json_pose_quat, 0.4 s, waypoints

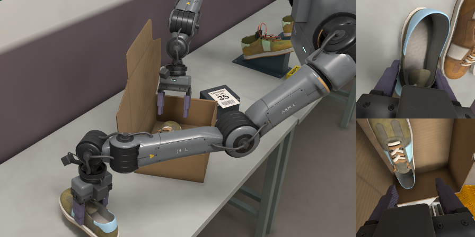R 478 72 160, 6 43 -90, -98 22 4, 75. L 686 440 88, 13 14 -98, 67 72 19, 61. Base. Camera 437 1156 930, 2 -81 -59, -100 -2 0
{"right": {"position": [0.478, 0.072, 0.160], "rotation": [0.162, -0.607, 0.764, 0.152], "gripper": 0.075}, "left": {"position": [0.686, 0.440, 0.088], "rotation": [0.037, 0.366, 0.925, 0.089], "gripper": 0.061}, "base": [0.000, 0.000, 0.000]}

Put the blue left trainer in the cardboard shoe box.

{"right": {"position": [0.478, 0.072, 0.255]}, "left": {"position": [0.686, 0.440, 0.184], "rotation": [0.038, 0.366, 0.926, 0.089], "gripper": 0.053}}
